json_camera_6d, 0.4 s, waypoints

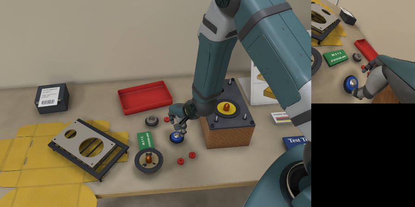R 80 88 1009, 3 72 69, -47 -60 65, 36, tips 15 12 124, 15 82 126, 6 44 74. Base. Camera 839, -3 -72 -69
{"arm": {"position": [0.080, 0.088, 1.009], "rotation": [-0.882, 0.344, -0.321, -0.470, -0.599, 0.649], "gripper": 0.036, "thumb": [0.015, 0.012, 0.124], "index": [0.015, 0.082, 0.126], "middle": [0.006, 0.044, 0.074]}, "base": [0.000, 0.000, 0.000]}

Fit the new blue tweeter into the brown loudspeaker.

{"arm": {"position": [0.081, 0.120, 1.037], "rotation": [-0.881, 0.346, -0.322, -0.472, -0.599, 0.647], "gripper": 0.036, "thumb": [0.015, 0.012, 0.124], "index": [0.015, 0.082, 0.126], "middle": [0.006, 0.044, 0.074]}, "base": [0.000, 0.000, 0.000]}
